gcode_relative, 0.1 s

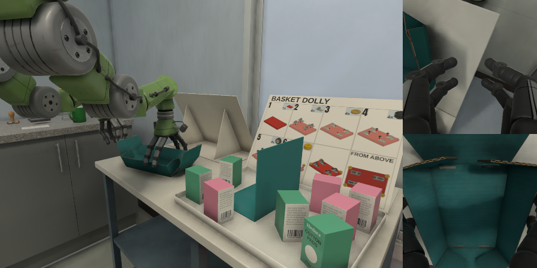R 510 97 40, 1 1 -100, -95 -30 -1, 126, tips 18 -94 133, 18 95 133, -18 95 133, -18 -94 134. L 428 363 78, 8 -25 -96, -29 92 -27, 41, tips 19 30 146, 18 -27 147, -18 -27 146, -18 28 147. Base. Camera 51 -587 320, 66 72 -23, 73 -68 -1

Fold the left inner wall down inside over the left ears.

T1 G91 G1 X1.0 Y0.3 Z1.9
T1 M100 (thumb) 0.0 -8.2 -7.7
T1 M100 (index) 0.0 -7.1 4.0
T1 M100 (middle) 0.0 -5.2 3.0
T1 M100 (ring) 0.0 6.6 3.3
T2 G91 G1 X2.4 Y-6.5 Z0.2 A0.0 B0.0 C0.0 S41.9
